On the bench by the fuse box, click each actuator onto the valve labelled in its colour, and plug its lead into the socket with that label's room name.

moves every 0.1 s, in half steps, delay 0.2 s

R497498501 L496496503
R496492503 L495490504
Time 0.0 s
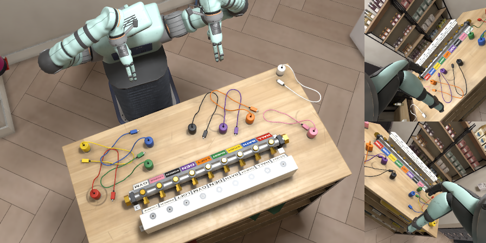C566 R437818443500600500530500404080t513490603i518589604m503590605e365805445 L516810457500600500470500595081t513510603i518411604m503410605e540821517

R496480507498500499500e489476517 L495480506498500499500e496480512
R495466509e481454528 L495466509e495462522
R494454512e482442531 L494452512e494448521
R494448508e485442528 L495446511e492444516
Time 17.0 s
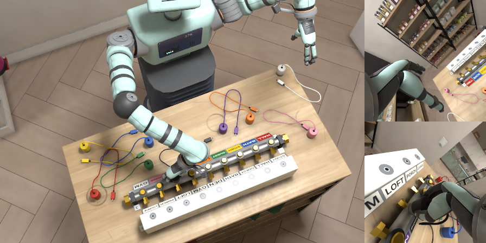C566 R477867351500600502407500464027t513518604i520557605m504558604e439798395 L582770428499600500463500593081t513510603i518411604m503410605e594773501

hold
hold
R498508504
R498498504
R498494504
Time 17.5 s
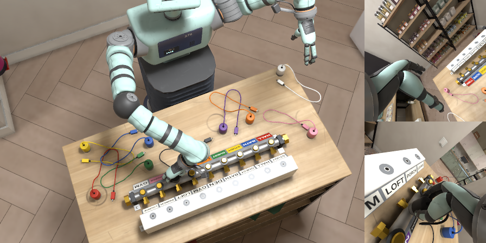C566 R477867351500600502407500464027t513518604i520558605m504558604e440798395 L582770428499600500463500593081t513510603i518411604m503410605e594773501

R498492504
hold
R498492504500500500500
hold
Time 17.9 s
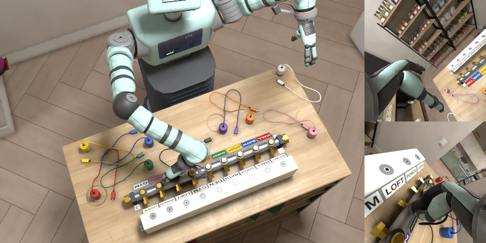C566 R477866351499600503407500464027t513518604i520558605m504558605e439797395 L582770427500600500463500593081t513510603i518411604m503410605e594773502

hold
R498496504t501514497i499493499m500493498
R498498504t501500500i500499500m500499500
Rt500499500i500501500m500501500
Rt500499500i500501500m500502500
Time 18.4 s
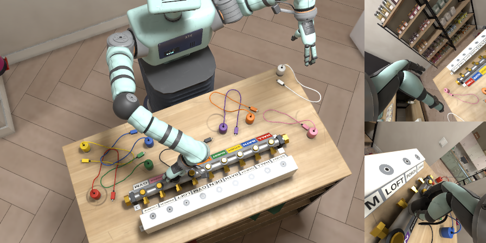C566 R477866351499600502407500464029t513517604i520559606m504559605e439797395 L582769427500600500463500593081t513510603i518411604m503410605e594773502

Rt499499500i500502500m500502500
Rt500498500i500502500m500502500
R498490502t499493500i499509500m500508500
R498480502t499491500i500512500m501511500
R498464502i500509500
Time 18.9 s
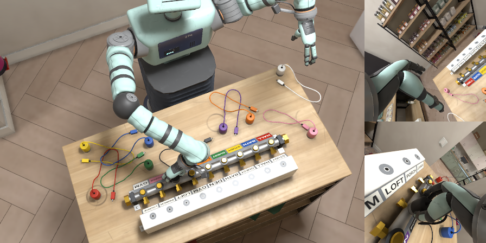C566 R477866351499600503407500464034t513514604i520562606m504562605e439796395 L582770427499600500463500593081t513510603i518411604m503410605e594773502

R498448502t500496500
R498440500
R498440500
R498450502
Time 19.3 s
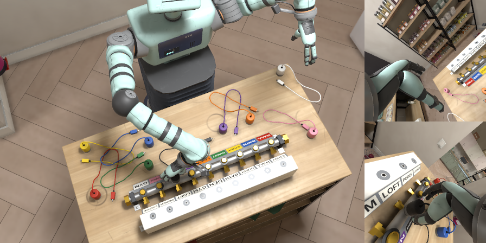C566 R477858351500600502407500464052t512506604i520572606m505572605e439790397 L582770427499600500463500593081t513510603i518411604m503410605e594773502

R498466502
R498482502
hold
hold
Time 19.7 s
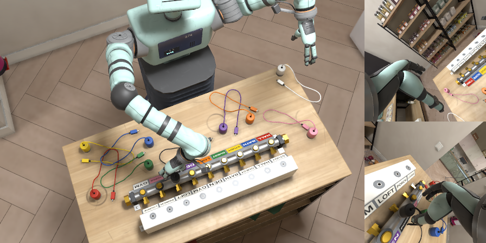C566 R477849351500600503407500464053t513506604i520572606m505572605e439786399 L582770427499600500463500593081t513510603i518411604m503410605e594773502

hold
Ri500501500
Rt500496500i498505500m500490497
Rt500490500i496511500m499475484
Rt500486500i495514499m499469469
Rt500487499i494512498m500477466
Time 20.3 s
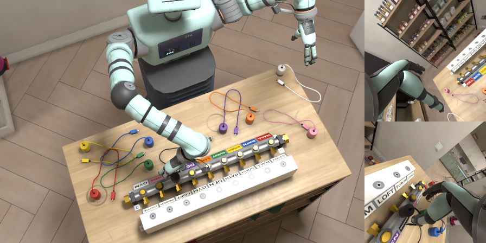C566 R477849351499600503407500464054t513504604i519575606m505566604e439786399 L582770427499600500463500593081t513510603i518411604m503410605e594773502

Ri496506498m501489476
hold
Rm501498494
Rm500500496
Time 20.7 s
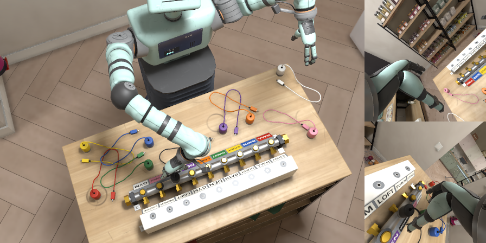C566 R477849351499600503407500464060t513491604i513589604m505538569e439786399 L582770427499600500463500593081t513510603i518411604m503410605e594773502

Rm500500497
hold
hold
R497472510502508500500t500506501i500498500
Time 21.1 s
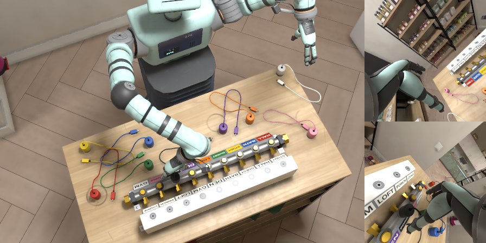C566 R477849351499600503407500464059t513490603i513587605m505537563e439786399 L582770427499600500463500593081t513510603i518411604m503410605e594773502

R498450520504516502500t500512501i500493501
R499446538508528503500t500515501i500488501
R501452555510538501500t500513500
R499474568514546502500t500511500
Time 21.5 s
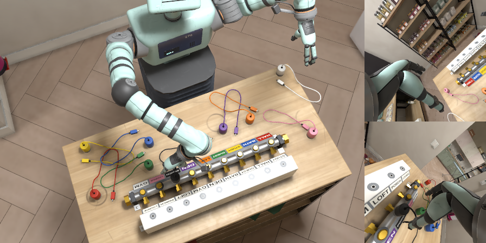C566 R477841355499600506403500476044t513500605i513578607m505536562e442782402 L582770427500600500463500593081t513510603i518411604m503410605e594773502

R500498579516552502500t500506500i500495499e502502500
R504518583516554500500t500504500i500501500
R506532581514554498500t501512499i501492500m500500498
R515540576515554496500t500501500i500498499m500501500e477540475
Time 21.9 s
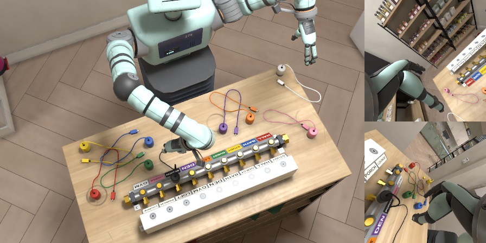C566 R479839372502599515401500513031t513510604i513572606m505536562e441781402 L582770427499600500463500593081t513510603i518411604m503410605e594773502

R525546572517556494500i500499499m500500501e481552471
R539550561515556494500t500498500i500498499m500500501e482572467
R546552550513554492500t500498500i500499500
R552556539513554490500
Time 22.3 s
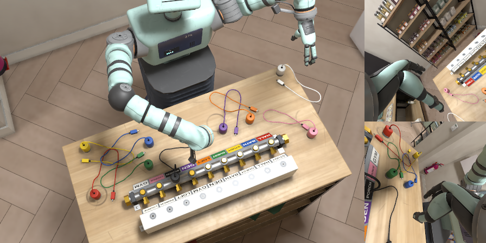C566 R485849387513597522414500551028t513512604i513569605m505537563e436792396 L582770427499600500463500593081t513510603i518411604m503410605e594773502

R557560527514556488500t500498500
R554568521512554487500
R546574518507550489500
R536572517505540491500
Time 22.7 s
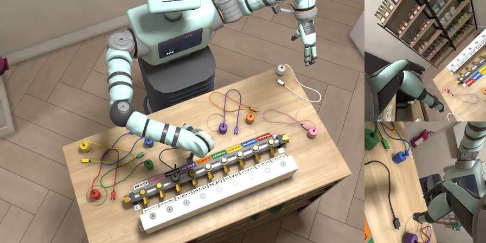C566 R496861392527594522437500578028t513512604i513568605m505537563e435806392 L582770427499600500463500593081t513510603i518411604m503410605e594773502

R529568514503528490500
R519554508503516494500
R509536505
R505518505500504498500
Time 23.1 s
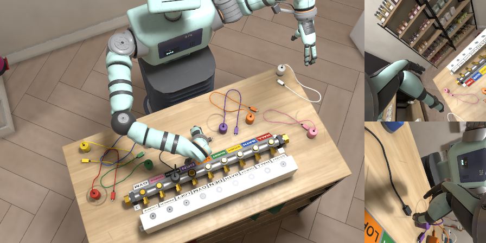C566 R505877395538591517460499592028t513511604i513568605m505537563e433825391 L582770427500600500463500593081t513510603i518411604m503410605e594773502

R501508504
hold
R498500502
hold
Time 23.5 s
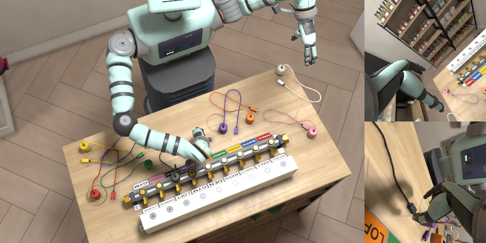C566 R506880395539591517462499592028t513511604i513568605m505537563e433827391 L582770427499600500463500593081t513510603i518411604m503410605e594773502

hold
hold
R504508502498500500500t500505500i500495500
R507520505
R509526505t500505500i500495500
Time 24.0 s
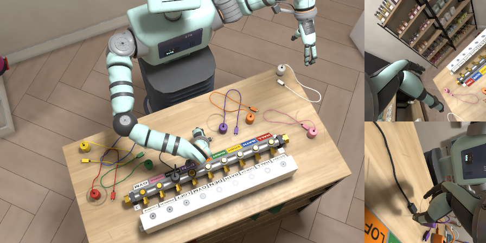C566 R506881395539591517462499592028t513511604i513568605m505537563e433827391 L582770427499600500463500593081t513510603i518411604m503410605e594773502

R509526505t500504500i500495500
R507522505t500504500i500495500
R503516504t500504500i500496500
R501508504t500504500i500496500
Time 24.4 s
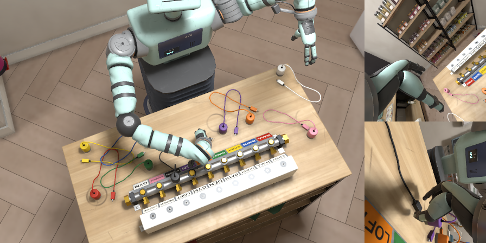C566 R509887396539591516462500592019t513517604i513561605m505537562e437831392 L582770427499600500463500593081t513510603i518411604m503410605e594773502

Rt500504500i500496500
Rt500504500i500496500
Rt500504500i500495500
Rt500504500i500495500
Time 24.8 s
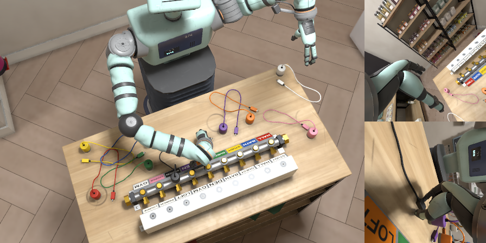C566 R509889397539591516462500592013t513521604i513557605m505537562e438832392 L582770427499600500463500593081t513510603i518411604m503410605e594773502

Rt500504500i500495500
Rt500504500i500495500
Rt499504500i500494500
Rt500504499i501495498
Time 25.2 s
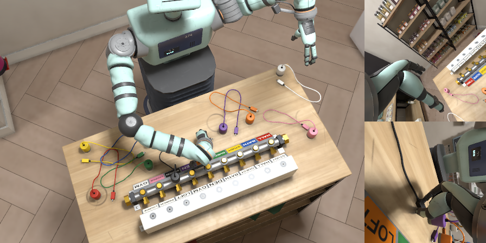C566 R509889397539591516462500592006t513525605i513552606m505537562e437832392 L582770427499600500463500593081t513510603i518411604m503410605e594773502

Rt501512496i502488495m500500498
Rt502519492i503482491m500500497
Rt501514495i502487495
Rt501508498i501493498m500500497
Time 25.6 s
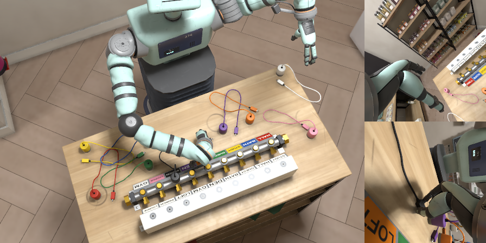C566 R509889396539591516462500592004t513526605i513550605m505537562e437832392 L582770427499600500463500593081t513510603i518411604m503410605e594773502

Rt501508498
Rm500500497
hold
R498494502
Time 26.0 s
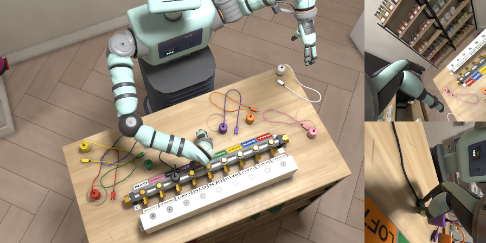C566 R509889396539591516462500592004t513526604i513550605m505537559e437832392 L582770427499600500463500593081t513510603i518411604m503410605e594773502

R496482501m500500498
R496468501498496502500
R494454499495486505500
R494444497495478509500m500500498
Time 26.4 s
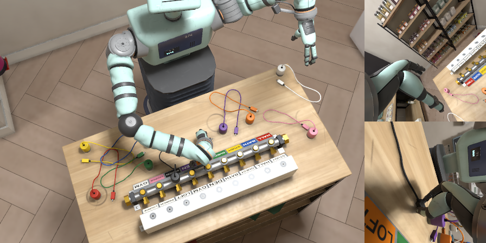C566 R509887396539591516462500592004t513526604i513550605m505537556e437831392 L582770427499600500463500593081t513510603i518411604m503410605e594773502

R491436495492468515500
R487436494487458521500
R481440492483454520500t501510497i502490496m500501498
R477444489481452520500t501512496i502488495m500501499
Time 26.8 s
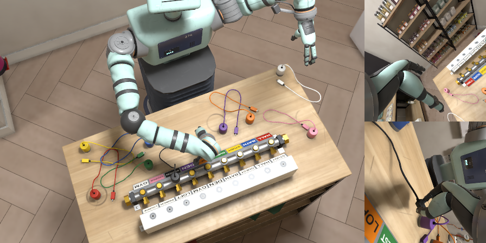C566 R507875395527595517444501583004t513526604i513550605m505537554e446816393 L582770427500600500463500593081t513510603i518411604m503410605e594773502

R469448486479452520500t502514495i503486495
R464452485478452517500t502516494i503485494
R460458483478450515500t502518493i503483493
R456464480476452513500t502518493i502481492
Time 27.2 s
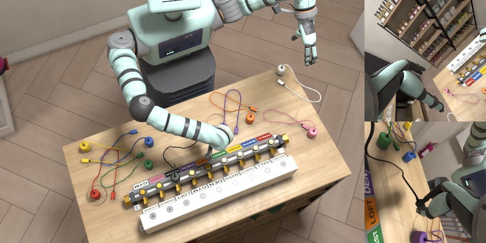C566 R502864392508599510418501557004t513527604i514550605m505538553e452800398 L582770427499600500463500593081t513510603i518411604m503410605e594773502

R455468476474452511500
R453472474475450509500
R453474470473452505500
R456474468473452503500
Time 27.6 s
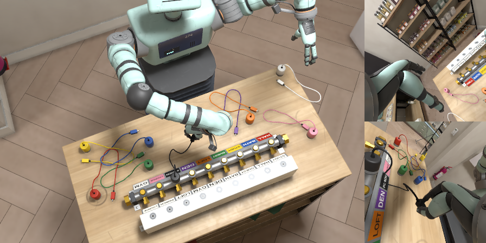C566 R492856386499600492403500524003t513528604i513550605m505538553e449787401 L582770427499600500463500593081t513510603i518411604m503410605e594773502

R458476464474452501500
R461476461474452499500
R465478457472452497500t503512496i502487495
R467478456473454493500t502506498i501492497
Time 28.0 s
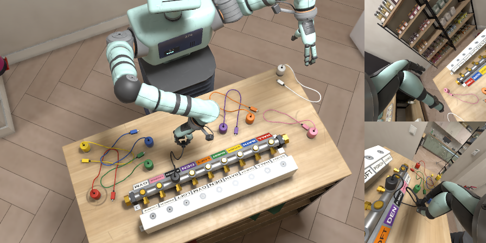C566 R483851378504596473401500487003t513528604i513550605m505538553e438778403 L582770427499600500463500593081t513510603i518411604m503410605e594773502

R470478452475454491500
R472480450477452489500t501507498
R474480448477452487500
R476480447478452483500t501510497i502490497
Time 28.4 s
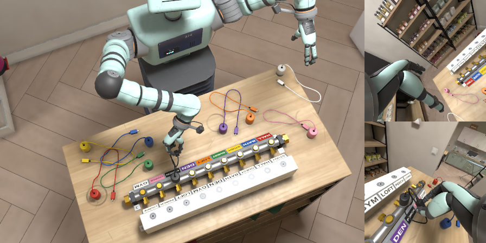C566 R478847367522589459412500452005t514527604i513550605m506538553e421776404 L582770427499600500463500593081t513510603i518411604m503410605e594773502

R478484447480452481500t501513496i502488496
R479484445482452480500t501515495i502486495
R481486441483452478500t501516495i502485494
R481488439485454476500t502518494i503483493
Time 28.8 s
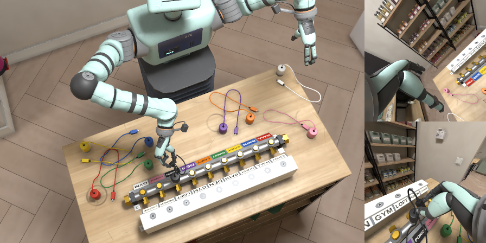C566 R474843355548578460435500424004t514527604i513550605m506538553e400782405 L582770427499600500463500593081t513510603i518411604m503410605e594773502

R483492439487452476500i503482492
R486498438489452474500t502518493
R488506436491452473500
R488512438495452473500
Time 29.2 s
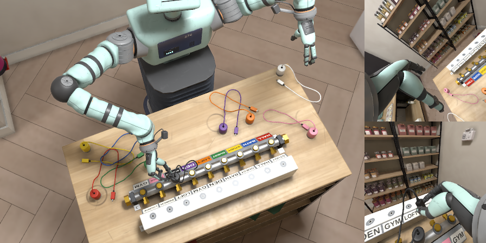C566 R472841342572564474467499406004t514527604i513550605m506538553e385792408 L582770427500600500463500593081t513510603i518411604m503410605e594773502

R492522438497458475500
R496530439497466477500e541538461
R499538445498476484500e550540458
R504538456499484490500
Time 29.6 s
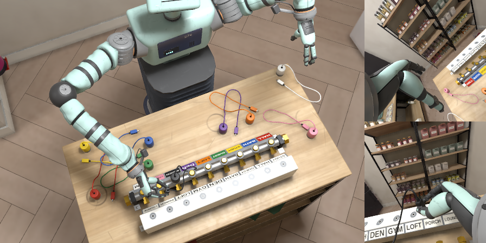C566 R471844331586551497497499400004t514528604i513550605m506538553e385798405 L582770427500600500463500593081t513510603i518411604m503410605e594773502

R504532470
R504522482498500498500t501512496i502487495
R503512494t500507498i501492497
R500506498
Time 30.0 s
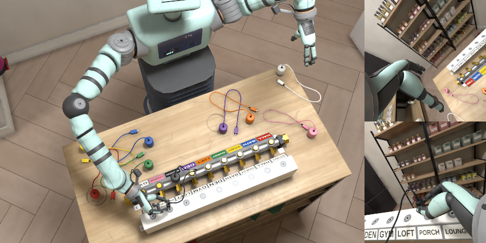C566 R471853321589544509511499401003t514528604i513550605m506538553e395806398 L582770427500600500463500593081t513510603i518411604m503410605e594773502

hold
Rt501508498i501492498
hold
hold
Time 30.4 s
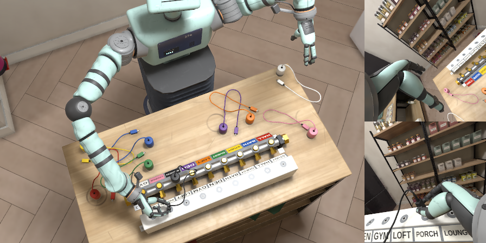C566 R471855320590544509510498401005t513527604i513550605m506538553e396808397 L582769427500600500463500593081t513510603i518411604m503410605e594773502

hold
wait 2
R501496504
hold
hold
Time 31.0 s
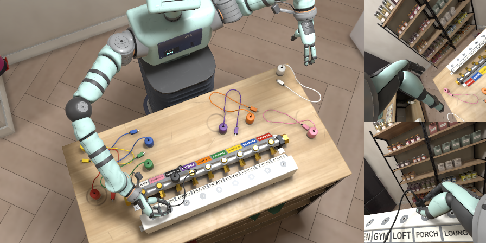C566 R471855320590544508510498401005t513527604i513550605m506538553e396808397 L582770427500600500463500593081t513510603i518411604m503410605e594773502

hold
R500504504501500488500
R497512506503498476500
R496516503501498478500t501509498i502490497
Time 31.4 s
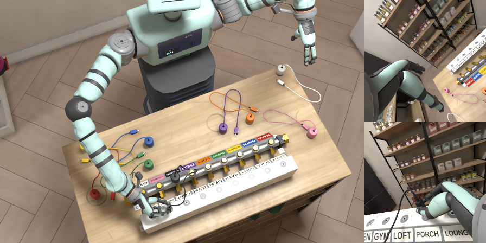C566 R472856320591541509510498401005t513527604i513550605m506538553e395810397 L582770427500600500463500593081t513510603i518411604m503410605e594773502

R498516504500500484500t501508498i502491497
R498512504501502490500
R500508504
hold
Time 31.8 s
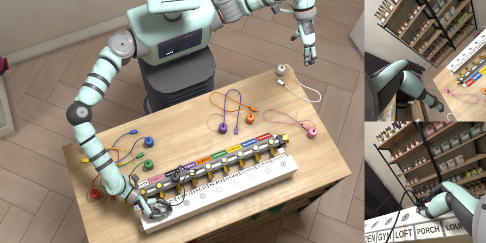C566 R471859320595529509510498401005t513527604i514550605m505538553e394818397 L582770427500600500463500593081t513510603i518411604m503410605e594773502

Rt500510497i501490496
Rt500512496i501488495
Rt501514495i502486494
Rt501516494i502484494
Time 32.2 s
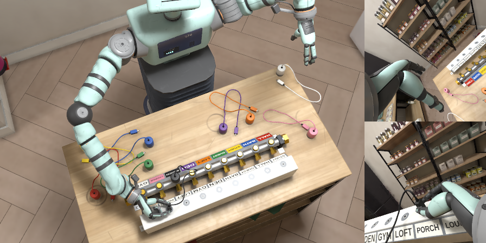C566 R471860321596528509510498401004t514527604i514550605m506538553e394819397 L582770427500600500463500593081t513510603i518411604m503410605e594773502

Rt501518494i503483493
Rt501518493i503482492
R500494502
R500484502t501515494i497485493
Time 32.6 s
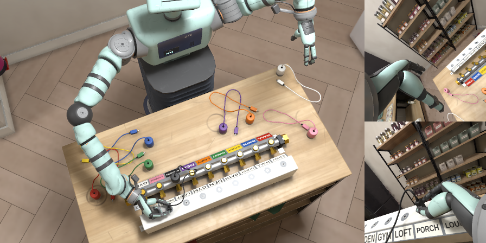C566 R471860321595528509510498401004t514527604i517550605m505538553e394819397 L582770427500600500463500593081t513510603i518411604m503410605e594773502

R500482502t504509498i493490496
R500484502t508506499i495492497
R500488504i500493498
R500492504t504509498
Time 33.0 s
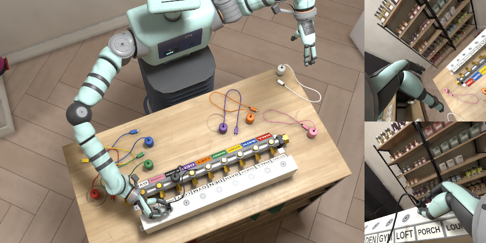C566 R471857320595528509510498401005t513526604i513549605m506538553e393817397 L582770427500600500463500593081t513510603i518411604m503410605e594773502

R500494502t500509498
hold
hold
hold
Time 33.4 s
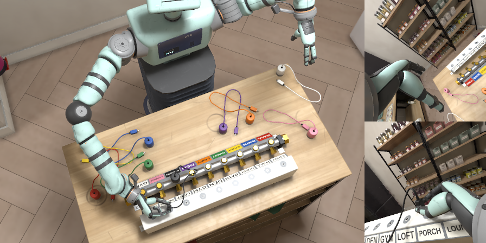C566 R471857320595528509510498401005t516527605i513550605m506538553e393816397 L582770427500600500463500593081t513510603i518411604m503410605e594773502

R500498504488500500500
R498502504475500503500
R498508502478500501500
R500510502484500500500t499508497i501491497
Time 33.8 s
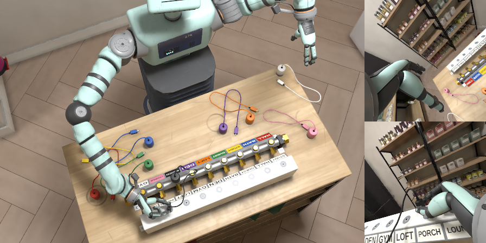C566 R471857320595530507510489401005t515527605i513550605m506538553e392819398 L582770427500600500463500593081t513510603i518411604m503410605e594773502

R500510502
R498508502
R500502504498500500500
R500500504
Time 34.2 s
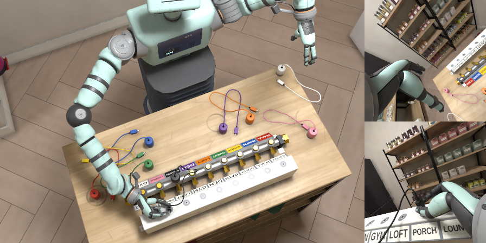C566 R471860320595531505510482402005t515527604i513550605m506538553e392823398 L582770427500600500463500593081t513510603i518411604m503410605e594773502

Rt499511497i502489496
Rt499513496i502487495
Rt500515495i503485494
Rt500517494i503483493
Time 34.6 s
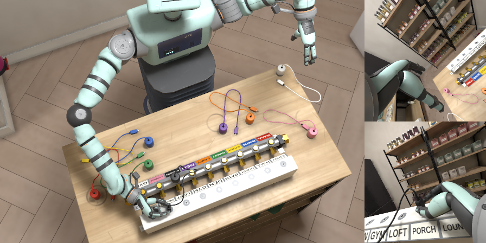C566 R471860320595531504510482402004t515527604i513550605m506538553e392823398 L582770427500600500463500593081t513510603i518411604m503410605e594773502

R500498502500500502500t499519493i503482492
R502496502498502514500
R501496504497504528500
R501494504496504534500t499515495i503485494
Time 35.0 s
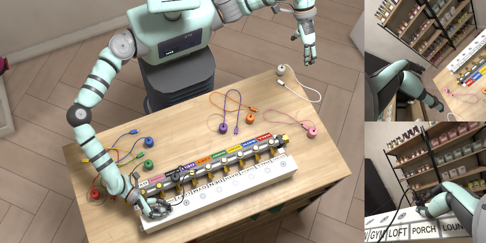C566 R471860320594533504511482402004t515527604i513550605m506538553e392823398 L582770427500600500463500593081t513510603i518411604m503410605e594773502

R502494502496504534500t498513495i502486495
R502494502496504534500t498507498i501492498
R502496502496504534500
R502496502496504534500
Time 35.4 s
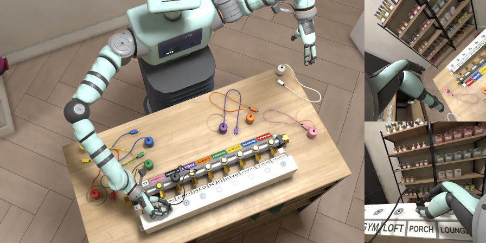C566 R472860321582557500512482402004t514527604i513550605m506538553e393812398 L582770427500600500463500593081t513510603i518411604m503410605e594773502

R502496502496504534500t498509497i501490496
R502498502496504534500t498511497i501488496
R504498502496504536500t498513496i502487495
R502498502496506536500t499515495i503485494
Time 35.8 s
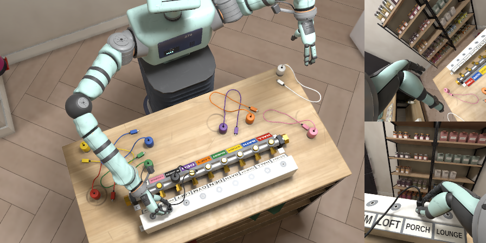C566 R472860321565576495514482403004t514527604i513550605m506538553e399800398 L582770427500600500463500593081t513510603i518411604m503410605e594773502

R502500502496506532500t499517494i503483493
R500504502496502520500t499519493i503481492
R498508502493500507500
R496512501t498518493
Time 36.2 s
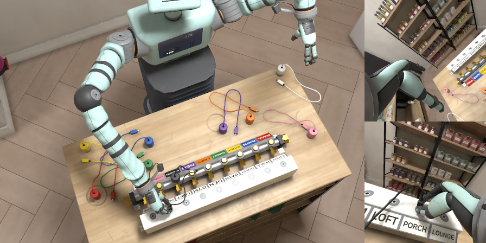C566 R472860321548587491515481403004t515527604i513549605m506538553e408791398 L582770427499600500463500593081t513510603i518411604m503410605e594773502

R494516501496500500500e483532492
R498518502496500500500e477538493
R498518500e483534494
Rt497515494i504480491e490522497
